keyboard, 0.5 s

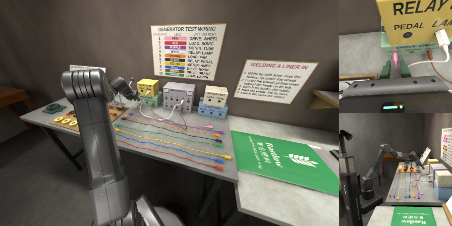R -257 418 793, 18 79 59, 95 0 -30, 26. Base. Head -42 34. Camera 500, 0 57 82, 100 0 0

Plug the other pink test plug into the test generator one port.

> d4 r75 s44 e3
